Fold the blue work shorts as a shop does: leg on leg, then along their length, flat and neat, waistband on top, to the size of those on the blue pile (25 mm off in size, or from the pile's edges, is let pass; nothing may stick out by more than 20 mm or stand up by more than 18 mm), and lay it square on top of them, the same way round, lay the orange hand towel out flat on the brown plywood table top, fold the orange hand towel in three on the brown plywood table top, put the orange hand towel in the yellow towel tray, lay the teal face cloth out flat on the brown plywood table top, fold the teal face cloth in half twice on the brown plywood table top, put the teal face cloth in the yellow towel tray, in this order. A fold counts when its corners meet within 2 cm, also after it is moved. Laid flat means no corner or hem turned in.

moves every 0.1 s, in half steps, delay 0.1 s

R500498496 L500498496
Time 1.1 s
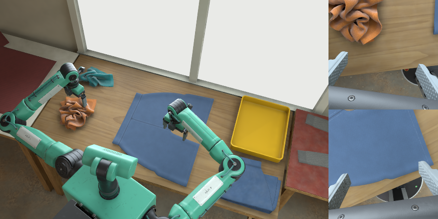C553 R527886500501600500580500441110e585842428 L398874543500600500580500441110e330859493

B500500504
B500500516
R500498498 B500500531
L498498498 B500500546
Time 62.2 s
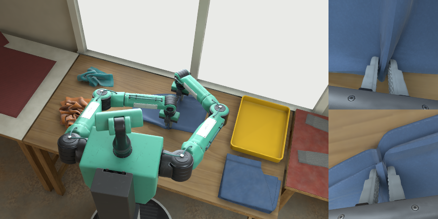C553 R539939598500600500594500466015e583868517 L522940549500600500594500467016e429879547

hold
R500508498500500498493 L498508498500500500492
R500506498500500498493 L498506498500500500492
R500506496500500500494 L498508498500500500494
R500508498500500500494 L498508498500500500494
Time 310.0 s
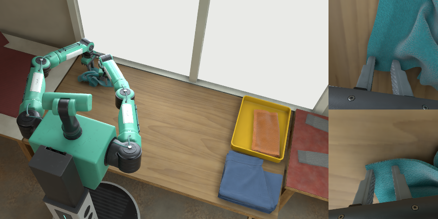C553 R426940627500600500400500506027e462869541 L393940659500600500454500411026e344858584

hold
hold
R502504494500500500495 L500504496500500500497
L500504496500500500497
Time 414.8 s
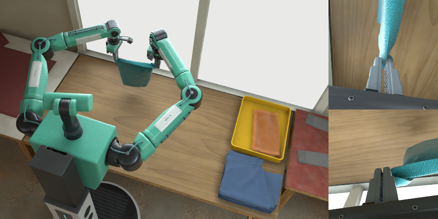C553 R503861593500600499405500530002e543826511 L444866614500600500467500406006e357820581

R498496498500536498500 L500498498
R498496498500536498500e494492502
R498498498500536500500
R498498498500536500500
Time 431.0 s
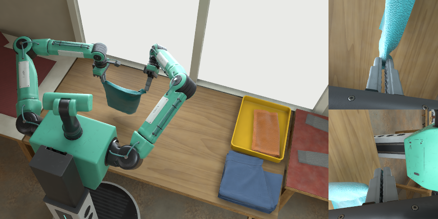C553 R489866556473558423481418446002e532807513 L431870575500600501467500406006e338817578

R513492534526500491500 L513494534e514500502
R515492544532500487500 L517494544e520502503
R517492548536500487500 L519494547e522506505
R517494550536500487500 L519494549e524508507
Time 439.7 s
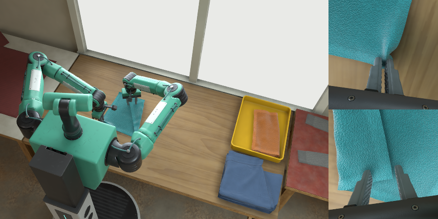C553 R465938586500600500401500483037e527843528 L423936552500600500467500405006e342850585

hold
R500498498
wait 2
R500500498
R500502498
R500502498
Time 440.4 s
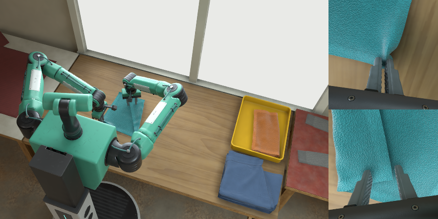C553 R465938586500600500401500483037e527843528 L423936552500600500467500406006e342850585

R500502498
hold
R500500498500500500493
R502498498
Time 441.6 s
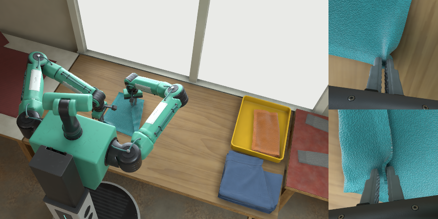C553 R468939587500600500401500483005e528844527 L423936552500600500467500406006e342850585

R508502500500500500495
hold
hold
hold
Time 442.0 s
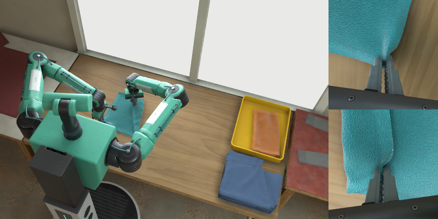C553 R469939587500600500401500483003e528844527 L423936552500600500467500406006e342850585

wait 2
R502498498
R504492498502502500500
R510484498502504500500
R514474500500506500500
R520464501500512500500
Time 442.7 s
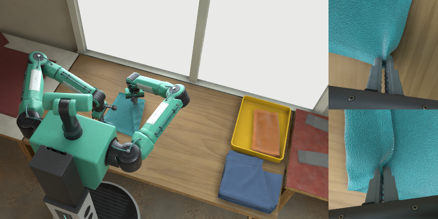C553 R471936587500600500401500485003e530842526 L423936552500600500467500406006e342850585

R526458501500516500500
R532454503500518500500
R534454505500520500500
R536460505500522498500
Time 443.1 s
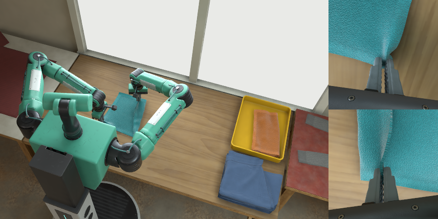C553 R477927588500600500400500498003e534838522 L423936552500600500467500406006e342850585

R536470501500524500500
R538486495500524504500
R538498493502522508500
R540512489502520510500
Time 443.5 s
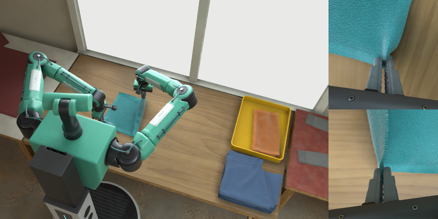C553 R485924588497600501401497515003e539836518 L423936552500600500467500406006e342850585

R542520487502520512500
R542528485502522512500
R540530487504522512500
R536532487504518512500
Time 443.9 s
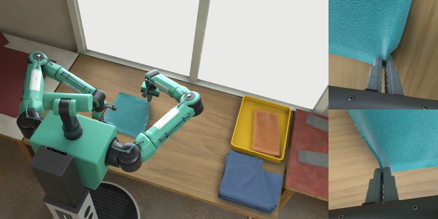C553 R494929586489599504405488530003e547841510 L423936552500600500467500406006e342850585

R530534487502516512500e523524475
R522530489502510510500
R516524494502504506500
R508518496502502504500
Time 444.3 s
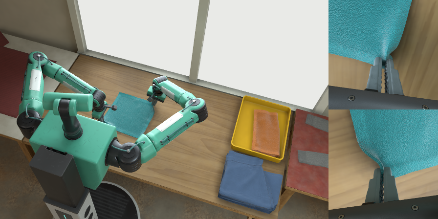C553 R499936584482598506409481537003e552845506 L423936552500600500467500406006e342850585

R504510498
R500502498502500502500
hold
R498498498
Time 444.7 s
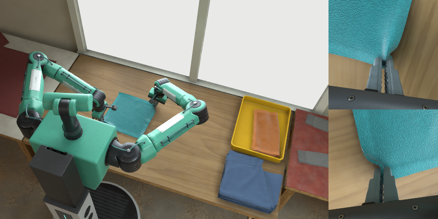C553 R500938584481598507409479537003e553846505 L423936552500600500467500406006e342850585

hold
R500498498500500500510
R502498496500500500505 L498500496
R504498496500500500508 L498500494500500500513
R508496494 L496500490
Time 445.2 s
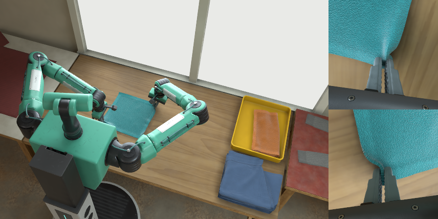C553 R500938584481598507409479537007e553847505 L423936552500600500467500406019e342850585

R514496494500500500532 L494500486500500500519
R516492494 L491500482
R516486492 L493496482
R514470492500500498500 L494480484
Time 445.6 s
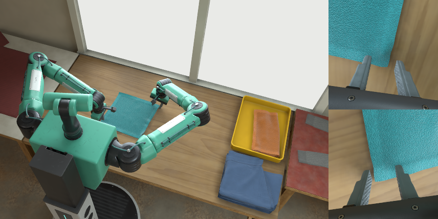C553 R504936583481598507409479537039e555846502 L422936549500600500467500406038e342850585

R512458494498500496500 L494464484500496500500
R510452500496500490500 L492458486500484500500
R510456504494498486500 L492458484500474500500
R512460510493498482500 L490460486500468500500
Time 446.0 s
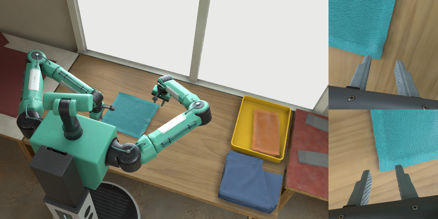C553 R506927583487599505408486537039e554840502 L420928546500600500477500403038e340847584

R514464514493498482497 L488462486500468500497
R512470516494500484500 L488468488500474500500
R510478514496500488500 L490474490500480500500e490480498
R506484510498500492500 L494482494500486500500e494486498
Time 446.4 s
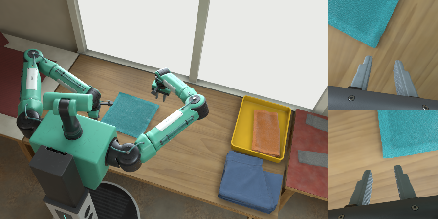C553 R509921586498600501407498537036e550836506 L418922544500600500497500400035e338843584

R504490506498500494500e486494514 L496488494500492502500
Re490496510 L496494496500496502500
R500496500
hold
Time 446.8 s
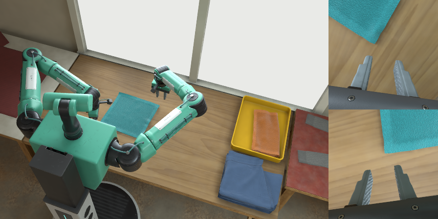C553 R510920587500600499407501537036e549834508 L417920543500600500501500400035e338842584

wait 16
R496498500 L502500498500498500500
R492498500 L506500496500494498500
R486498502 L512500496500488498500
R480498505 L518500495500482500500
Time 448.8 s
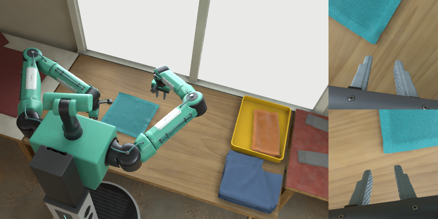C553 R509920587500600499407501537036e548834509 L418920543500600500504500400035e339842584

R472500507 L526500495500476500500
R466502509 L532502495500470500500
R464502511 L534504495500468500500
R464504509500502500497 L532504495502468500500
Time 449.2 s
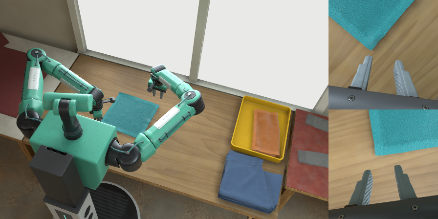C553 R503921589500600500407501537036e545835512 L424921543500600500523500403035e346844585

R462504507 L532506495502468500500
R464504509 L532506493500468498497
R464506509 L532508493500468498500e532510501
R464506509502502502500 L532508495500468500500e534506501
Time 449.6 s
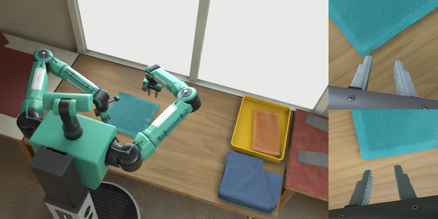C553 R495922592500600499407501537033e540836517 L431922542500600500545500411032e354846585

R464506509 L532508495500468500500
R464506509 L530508495500468500500
R462506509 L532508495502468498500
R458508507e469504527 L534508495502468498500
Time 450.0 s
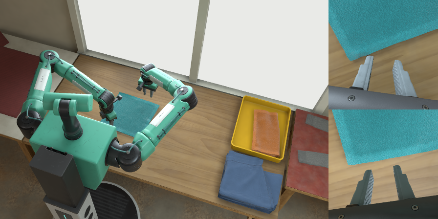C553 R488924594500600500408500538033e536837521 L438925541500600500565500424032e361848585

R456510507 L536510493500468500500
R456510509500500500497 L536512495500468500500
R460512507 L534514495500468500500
R464516505 L530516495500468500500
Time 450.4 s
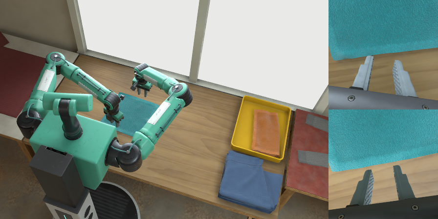C553 R479927596499600500408500538030e530838525 L446927541500600501581500442032e369852585

R472520505 L522520495500470500500
R482526503 L514526496500472498500
R490534500 L506534498500482498500e506520498
R496538498 L500538498
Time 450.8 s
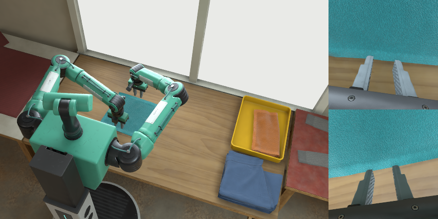C553 R474932597499600500408500538030e526842528 L450932540500600500592500461032e372856584

R500532498 L500530498
R502522498 L498520498
R500508498 L498508498
hold
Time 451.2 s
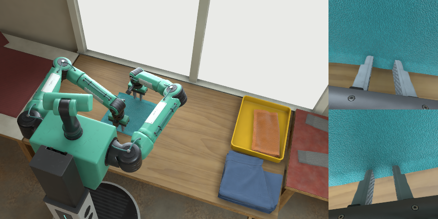C553 R474938597499600500408499538030e526845529 L450938540500600500592500462032e373859584

L500498498
hold
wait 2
R500500498
R500502498 L498502498
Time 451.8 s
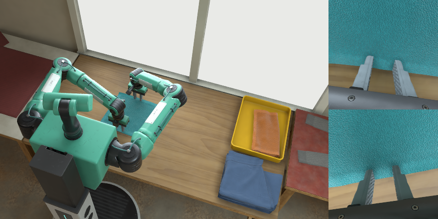C553 R474938597499600500408499538030e526845529 L450939540500600500592500461032e373859584

R500504498 L498504498
R498504498 L500504498
R498504498 L500504498
R498504498 L498504498
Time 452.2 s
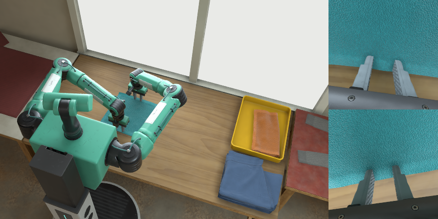C553 R474939597499600500408499538030e526846529 L451940540500600500592500461032e373860584

R500504498 L498504498
R500504498 L498504498500500500497
R500504498 L500506498500500500508
hold
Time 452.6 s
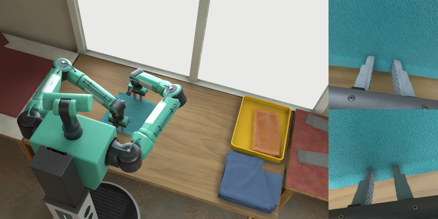C553 R474940597499600500408499538030e526846529 L450940540500600500592500461029e373860583

R500504498500500498496 L498504500500500500496
hold
R498506498500500500500
hold
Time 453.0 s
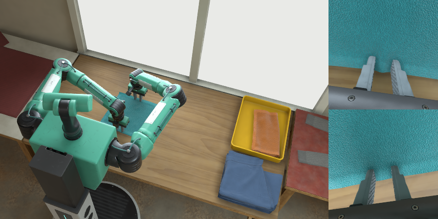C553 R474940597500600500408500538026e525846529 L450940540501600500592499461026e373860584

R500504498500500500495 L498504500500500502496
hold
hold
hold
R500504498500500500496 L498504498500500500495
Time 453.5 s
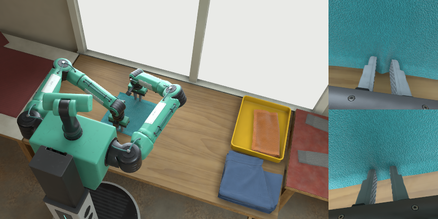C553 R474940597500600500408500538021e525846529 L450940540500600500592500461022e373860583

hold
hold
hold
R500502498500500500494 L498504498500500500496
hold
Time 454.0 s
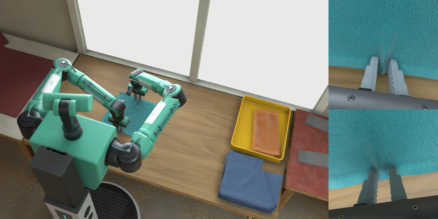C553 R474940597500600500408500538014e525846529 L450940540500600500592500461014e373860583

R500504496 L498504500500500500497
hold
R500504498500500500493 L500504498500500500495
R498504498500500500493 L500504498500500500495
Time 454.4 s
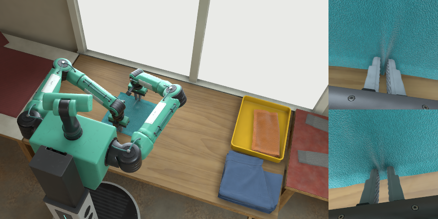C553 R474940597500600500408500538008e526846529 L450940540501600500592500461005e373860584

hold
hold
hold
L498506498500500500490
L498504498
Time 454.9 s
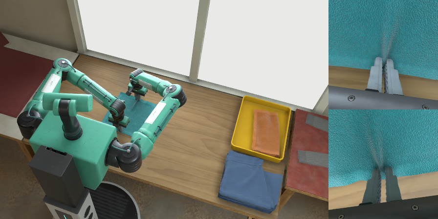C553 R474940597500600500408500538008e526846529 L450940540501600500592500461004e373860584

hold
hold
hold
hold
hold
hold
hold
hold
hold
hold
hold
L498506498
hold
L498504498
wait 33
R500498498 L498500498
R498492498 L498492498
R498480498 L500480498500500502500
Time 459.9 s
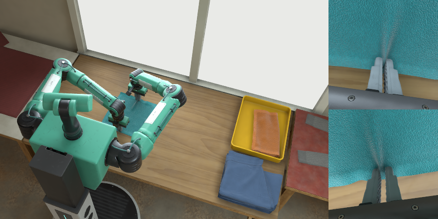C553 R474939597500600500408500538007e526846529 L450940540501600500592500461004e373860584

R498466496 L500464498
R498452498 L500448498500498502500
R496440500500498502500 L500438500
R496434502502498504500 L500434502502498506500
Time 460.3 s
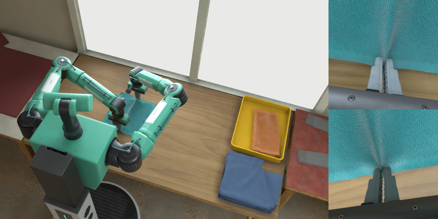C553 R473932597500600500408500538004e527841528 L451932540499600500592501462004e372855584

R498430506504498508500 L500432504504498508500
R498430508504498510500 L502432506504498510500e512452498
R498432512504498510500 L502434510504498510500e514452496
R498438516504498512500 L500440516504498514500e518454493
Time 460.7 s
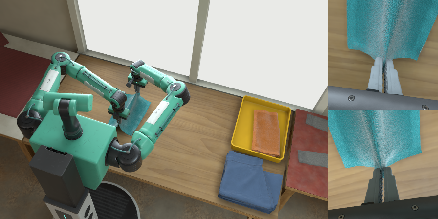C553 R473918598494600503407493537004e530835525 L451918541494600502593507463004e375845583

R497442522506498516500 L501444520507498518500
R495452532509498522500 L501452530509496522500
R495456542509496526500 L501454540511496526500
R495466544509496524500 L501464542511496524500
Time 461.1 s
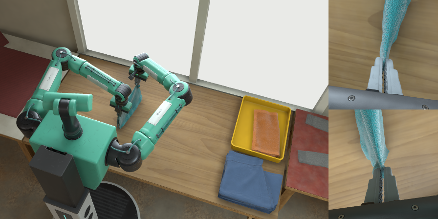C553 R472906604481598507408479534004e533835523 L451906547480598507592521466004e380836581

R495474540509498518500 L501474538509498520500
R495482528506498512500 L501482526504498512500
R494488516504498508500 L498488516504498508500
R496494506
